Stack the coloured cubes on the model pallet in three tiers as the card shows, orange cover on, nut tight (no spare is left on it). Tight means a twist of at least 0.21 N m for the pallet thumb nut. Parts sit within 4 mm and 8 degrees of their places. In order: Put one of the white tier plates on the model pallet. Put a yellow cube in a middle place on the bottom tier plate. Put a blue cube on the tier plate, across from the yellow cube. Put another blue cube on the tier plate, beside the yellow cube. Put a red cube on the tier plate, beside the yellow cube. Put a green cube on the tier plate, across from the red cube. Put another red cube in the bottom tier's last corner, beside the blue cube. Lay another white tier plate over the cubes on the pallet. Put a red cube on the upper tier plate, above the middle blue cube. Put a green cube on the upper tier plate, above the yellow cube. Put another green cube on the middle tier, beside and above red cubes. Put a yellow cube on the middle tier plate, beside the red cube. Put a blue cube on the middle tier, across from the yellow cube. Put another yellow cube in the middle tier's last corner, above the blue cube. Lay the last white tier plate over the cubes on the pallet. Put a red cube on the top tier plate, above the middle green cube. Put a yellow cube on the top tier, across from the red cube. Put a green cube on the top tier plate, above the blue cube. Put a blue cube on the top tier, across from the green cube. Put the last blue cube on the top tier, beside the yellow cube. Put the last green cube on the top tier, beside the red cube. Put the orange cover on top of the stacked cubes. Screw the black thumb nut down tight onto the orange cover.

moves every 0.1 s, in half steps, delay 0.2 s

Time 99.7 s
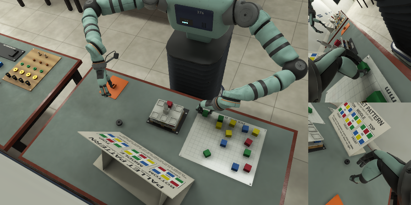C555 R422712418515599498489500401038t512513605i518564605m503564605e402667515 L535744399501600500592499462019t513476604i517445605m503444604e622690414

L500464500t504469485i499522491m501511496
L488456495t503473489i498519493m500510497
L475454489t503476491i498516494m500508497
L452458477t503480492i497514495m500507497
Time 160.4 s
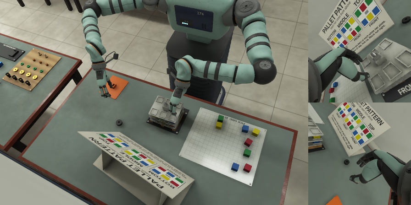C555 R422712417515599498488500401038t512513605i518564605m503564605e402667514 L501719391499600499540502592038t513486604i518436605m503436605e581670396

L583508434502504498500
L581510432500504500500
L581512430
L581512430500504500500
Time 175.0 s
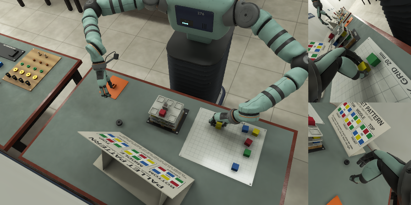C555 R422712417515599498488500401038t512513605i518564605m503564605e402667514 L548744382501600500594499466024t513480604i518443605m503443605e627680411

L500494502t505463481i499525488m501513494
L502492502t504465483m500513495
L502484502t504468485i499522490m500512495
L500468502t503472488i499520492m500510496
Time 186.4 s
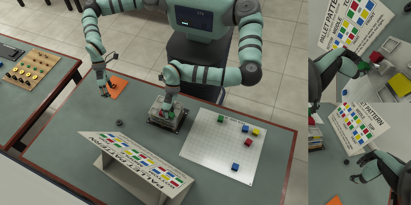C555 R422712417515599498488500401038t512513605i518564605m503564605e402666514 L493721385518598490546501589020t513476604i518444605m504443605e570673397

hold
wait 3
L504498500
hold
L504496500
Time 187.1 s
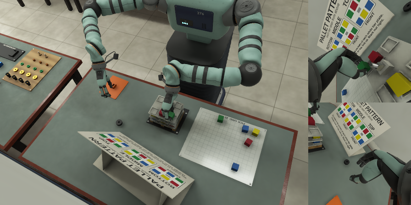C555 R422712417515599498488500401038t512513605i518564605m503564605e402666514 L493721385518598490546501589020t513476604i518444605m504443605e570673397

hold
hold
L504498502500498502500
L506502505500496504500
L506504503
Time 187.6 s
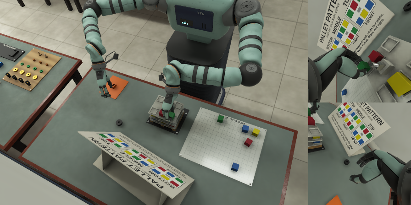C555 R422712417515599498488500401038t512513605i518564605m503564605e402666514 L493721385518598490546501589020t513476604i518444605m504443605e570673397

L504506500
L502506500
L502504502
L502502502
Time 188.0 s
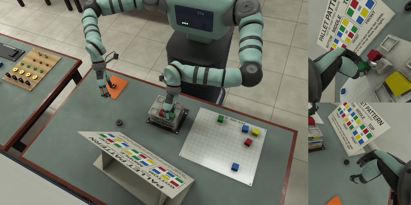C555 R422712417515599498488500401038t512513605i518564605m503564605e402666514 L493723385517598490545501589020t513476604i518444605m504443605e571675397

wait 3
Lt501490497i499507498m500503499
L504498502t500501500i500501500m500501500
Li500499500m500499500
L502496500t500501500i500498500m500498500
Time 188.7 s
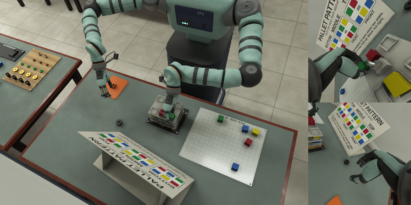C555 R422712417515599498488500401038t512513605i518564605m503564605e402666514 L493723385517598490545501589020t513476604i518444605m504443605e571675397

L502492500t500501500i500498500m500497500
L504488502t500502500i500497500m500497500
L506480501t500508500i500493500m500493500
L510472497i500494500m500496500
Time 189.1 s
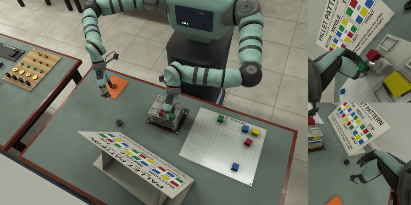C555 R422712417515599498488500401038t512513605i518564605m503564605e402666514 L493723385517598490545501589025t513478604i518441606m504441605e571675397

L529474489500500502500m500497500
L551480477502500504500i500499500
L570488461504498504500
L581498450504498504500
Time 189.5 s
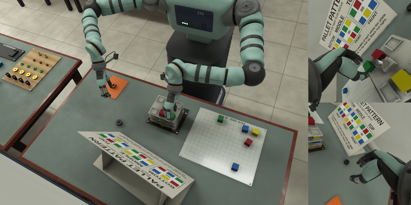C555 R422712417515599498488500401038t512513605i518564605m503564605e402666514 L498718383516598490545502589038t513485604i518435606m504436605e578672396

L584506442504500504500
L581510438503500506500
L577514435503500506500
L577518435504500504500
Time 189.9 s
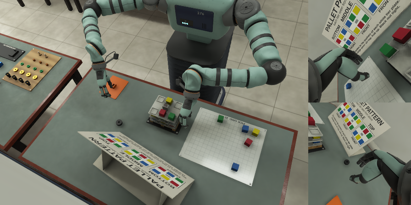C555 R422712417515599498488500401038t512513605i518564605m503564605e402666514 L513719374513599493544501590038t513486604i518435606m504435605e593672397

L575518435502498504500
L573518433501498506500
L573520433503500506500
L573522433503500506500
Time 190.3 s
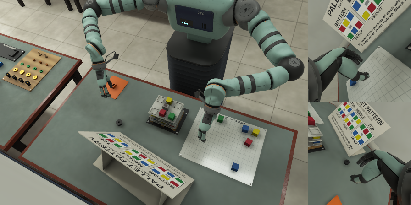C555 R422712417515599498488500401038t512513605i518564605m503564605e402666514 L529723359509600495544500590038t513486604i518435606m504435605e609673400

L571526433501498506500
L569528437501498506500
L562530444502500504500
L551532453502500504500
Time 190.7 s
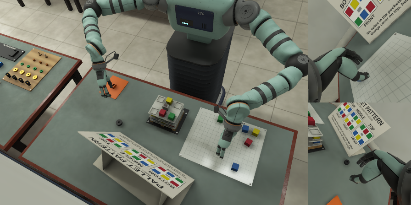C555 R422712417515599498488500401038t512513605i518564605m503564605e402666514 L545729343504600498544500590038t513486604i518435606m504435605e617674404

L533530471
L518524486500500502500
L509512495
hold
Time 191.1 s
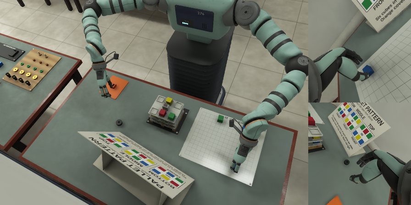C555 R422712417514599498488500401038t512513605i518564605m503564605e402666514 L556736333501600500544500590038t513486604i518435606m504435605e618677405

hold
hold
hold
L498496504
hold
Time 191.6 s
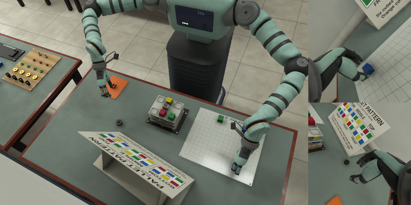C555 R422712417514599498488500401038t512513605i518564605m503564605e402666514 L557738332500600500544500590038t513486604i518435606m504435605e618678405

hold
L500496502
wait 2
L500510502t500494500i500506500m500506500
L502522500t500489500i500511500m500511500e490508497
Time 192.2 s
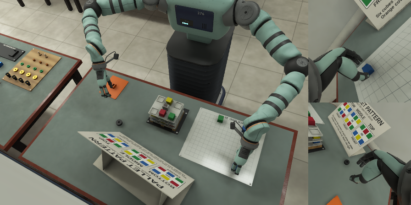C555 R422712417514599498488500401038t512513605i518564605m503564605e402666514 L557738332500600500544500590038t513486604i518435606m504435605e618678405

L502522500t501489499i499507499m500504499
L500518502t500500501i500502499m500502499
L502512502t500501500i500502500m500501500
L502504502t501484495i500514496m500508498
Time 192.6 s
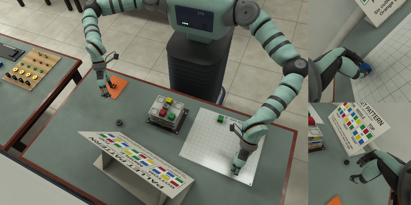C555 R422712417515599498488500401038t512513605i518564605m503564605e402667514 L557743331500600500544500590023t513478604i518443605m504442605e617679405

Lt504467486i499523492m500513496
L500494504t505460479i498527487m500515494
L500492504t505464482i498525489m501513495
L500490502t504465483i498523490m501513495
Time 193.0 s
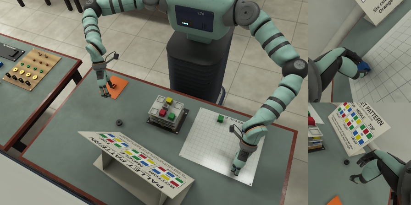C555 R422712417514599498488500401038t512513605i518564605m503564605e402667514 L557744332500600500544500590019t513477604i519446605m503445605e616681405

L500476502t504469486i498521491m501512495
L497460506t503474489i499518493m500510496
L486456521t503479492i499515495m500508497
L472458539t502482494i496512496m499507498
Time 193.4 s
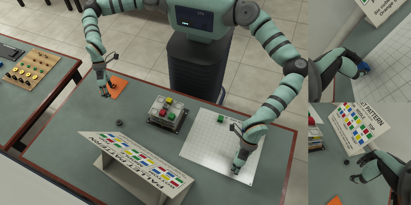C555 R422712417515599498488500401038t512513605i518564605m503564605e402667514 L557741332500600500543500590019t513477604i520446605m504445605e617679405

L456460558t502485496i499510497m500506498
L442462573t502487496m500505498
L438468580i500509497
L437472582t502485496i499510497
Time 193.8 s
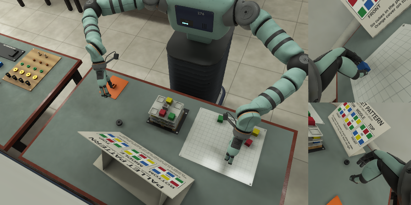C555 R422712417514599498488500401038t512513605i518564605m503564605e402667514 L549732342500600499543500590020t513478604i518445605m503445605e619675405

L435474584502502500500t502482495i499512496m500506498
L435476584t502478493i499514495m500507498
L435480584t502477492i499515495
L435480584
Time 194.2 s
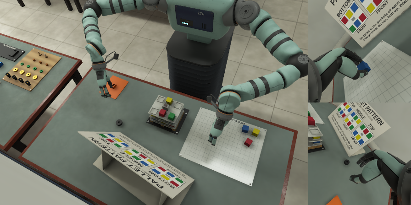C555 R422712417515599498488500401038t512513605i518564605m503564605e402667514 L535726360500600500544500590020t513478604i518446605m503445605e617674404

L435480584500502500500t502479493
L435480584e438500480
L435482584t501481494i500513496
L437484584t501482494
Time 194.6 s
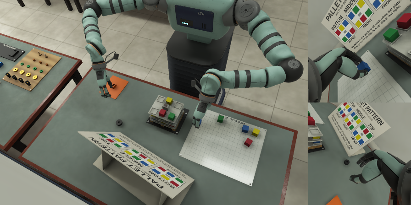C555 R422712417514599498488500401038t512513605i518564605m503564605e402667514 L520722378500600499545501589020t513478604i517446605m503445605e608675400

L442486577t501482495i499512496m501506498
L449490567t501483495
L463498551502502500500i499511497
L476504534t501484496m500505498
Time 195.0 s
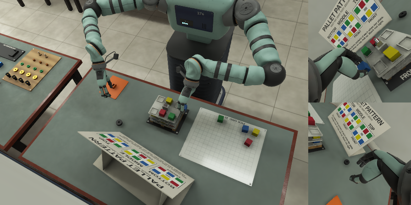C555 R422712417515599498488500401038t512513605i518564605m503564605e402667514 L506720395500600499545501589020t513478604i518446605m504445605e591675397

L490502515
hold
L504498502t501485496i500510497
Lt501486496i500509497
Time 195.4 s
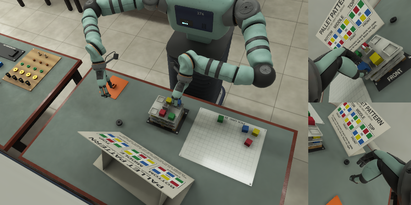C555 R422712417515599498488500401038t512513605i518564605m503564605e402667514 L501721401500600500545500589020t513478605i518446605m504445605e583676396

Lt501487496i500508497m500504498
L504500498500498502500
L504504496500496504500t501486496
L504506498500496504500t501482494i499511496m500506498
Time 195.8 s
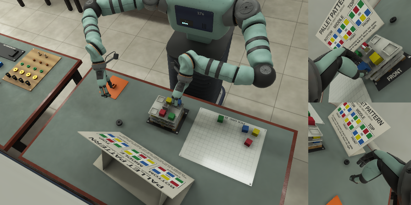C555 R422712417515599498488500401038t512513605i518564605m503564605e402667514 L501721401500600500545500589020t513478604i518446605m504445605e583676396

L504506500t502478492i499514495m500507497
L502506502t502477492i499515495m500508497
L502506502t502477492
hold
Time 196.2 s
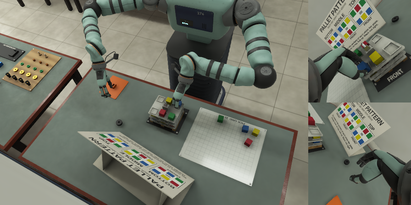C555 R422712417515599498488500401038t512513605i518564605m503564605e402667514 L502723401498600500543501590020t513478604i518446605m503445605e584678397

hold
Lt502479493i499514495
hold
Lt502481494i499513496m501507498
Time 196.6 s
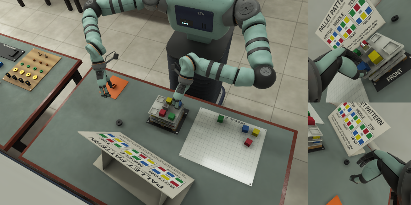C555 R422712417515599498488500401038t512513605i518564605m503564605e402667514 L502724401498600500543501590020t512478604i518446605m503445605e584678397

hold
L504498500i500512496
Lt502482495m500506498
Lt502483495
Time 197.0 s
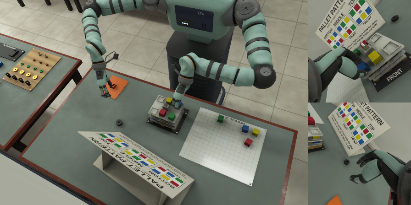C555 R422712417515599498488500401038t512513605i518564605m503564605e402667514 L502724401498600500543501590020t512478604i517446605m504445605e584678397

Li499511496
Lt502484496i499510497
hold
L502498500t501492498i500505499m500503499
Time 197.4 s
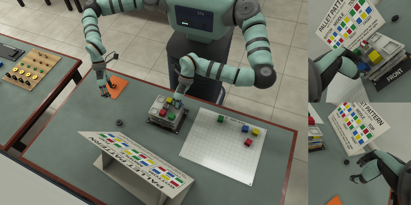C555 R422712417515599498488500401038t512513605i518564605m503564605e402667514 L502724401498600500543501590020t512478604i518446605m504445605e584678397

Lt500500499i501500500m500499500
Lt500501500i500499500
Lt500501500i500498500m500498500
L502496502t500501500i500498500m500498500
L502492502t500502500i500497500m500497500
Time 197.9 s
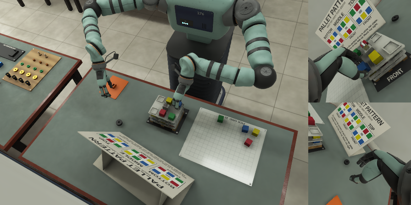C555 R422712417515599498488500401038t512513605i518564605m503564605e402667514 L502724401498600500543501590023t512480604i519445605m503444605e584679397

L504484500t500507500i500492500m500492500
L506476501t500505500m500493500
L517474496i499495500
L536478486500498502500i499498500
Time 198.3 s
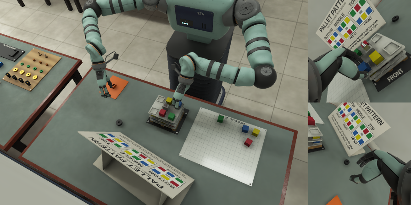C555 R422712417515599498488500401038t512513605i518564605m503564605e402667514 L502722400498600500543501590029t512482604i519441605m503440605e584678397

L559484476502498504500
L578492468504496504500
L590500465504496504500
L594506467501496506500
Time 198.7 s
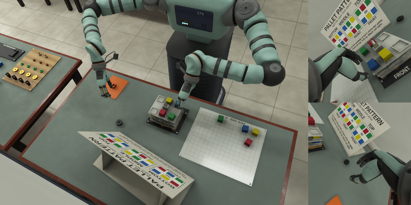C555 R422712417515599498488500401038t512513605i518564605m503564605e402667514 L509718397496600500543501590038t512486604i518436605m503435605e594674397

L594512469501496506500
L593516471504496504500
L593518471504494504500
L593520471503494506500
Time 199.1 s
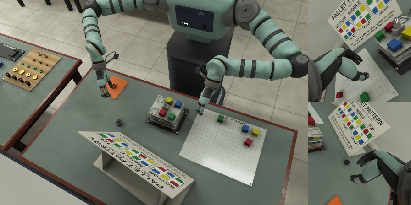C555 R422712417515599498488500401038t512513605i518564605m503564605e402667514 L532720389491600502539501592038t512486604i518436605m503435605e623670407

L591520475503496506500
L591520475502496504500
L589524475502494504500
L587526475503494506500
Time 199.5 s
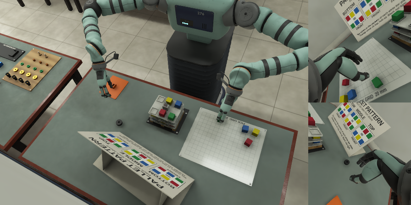C555 R422712417515599498488500401038t512513605i518564605m503564605e402667514 L550725383487599504536501593038t512486604i518436605m503435605e636664417

L583528478503496506500
L572532481502496504500
L554532487502496504500
L531528493
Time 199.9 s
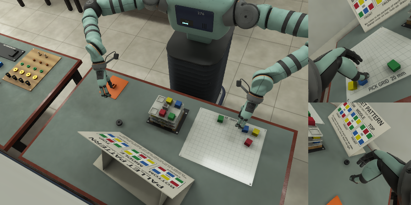C555 R422712417515599498488500401038t512513605i518564605m503564605e402667514 L569731378483598506533500594038t512486604i518436605m503435605e644654427

L514518497
L504506500
hold
hold
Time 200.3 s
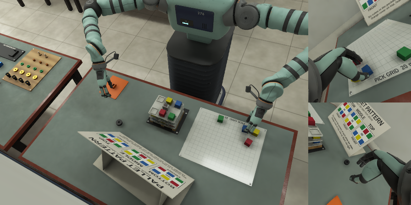C555 R422712417514599498488500401038t512513605i518564605m503564605e402667514 L577738375481598506532500595038t512486604i518436605m503435605e646654429

hold
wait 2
L498496504
hold
hold
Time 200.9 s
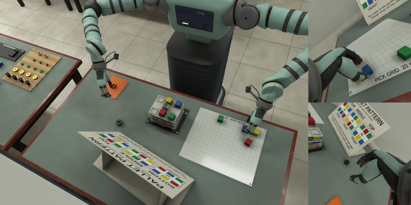C555 R422712417514599498488500401038t512513605i518564605m503564605e402667514 L577738375481598506531500595038t512486604i518436605m503435605e645654429

hold
L500510502t500494500i500506500m500506500
L500524502500502502500t500489500i500510500m500511500
L500526502t501489499i500507499m500503499
L502520502t501500500i500502500m500501500
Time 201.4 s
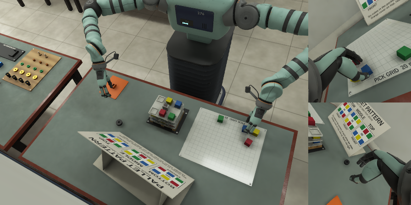C555 R422712417514599498488500401038t512513605i518564605m503564605e402667514 L577739375481598506531500595036t512485604i518437606m503436605e645655428

L500512502t500502500i500501500m500504500
Lt501485496i500512497m500507499
Lt503468487i499522492m500512496
Lt505459478i499527487m501514493
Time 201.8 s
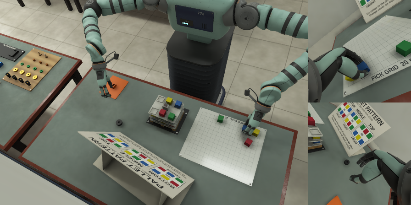C555 R422712417514599498488500401038t512513605i518564605m503564605e402667514 L577744375480598506532500595024t513480604i518443605m503443605e645660427

L502494502t505464482i499524489m501513494
L502488502t504466484
L500474504t504470487i499521492m500511496
L496458504t503474489i499518493m500509496
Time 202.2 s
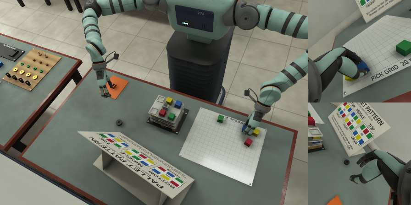C555 R422712417514599498488500401038t512513605i518564605m503564605e402667514 L577744375480598506532500595019t513476604i517445605m504445605e645659427

L481444508t502478492i500515495m500507497
L465436512500502500500t502482494i501513496m500506498
L442436520500504500500t501484495i500511496
L423444526500504500500t501486496i500510497m500505498e483508474
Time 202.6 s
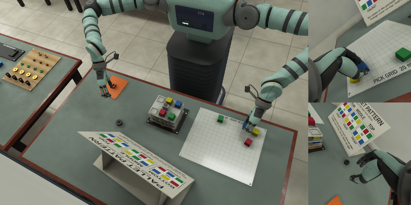C555 R422712417514599498488500401038t512513605i518564605m503564605e402667514 L575736376480598506532501595019t513477604i517445605m504445605e645654429

L413452527500504500500t501487496
L409460529502504500500t501484495i500511497
L406466531502504500500t502481494i500513496m500506498
L406470531500504500500t502478492i499515495m500507497
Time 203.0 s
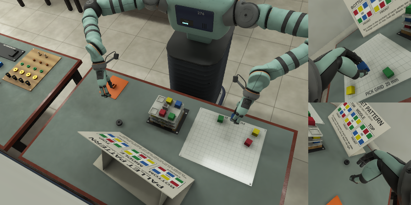C555 R422712417514599498488500401038t512513605i518564605m503564605e402667514 L559724381481598507535501594020t513477604i518445605m504445605e642655424

L406472531500504502500m500508497
L404474533500506502500
L404476533
L404476531498504500500
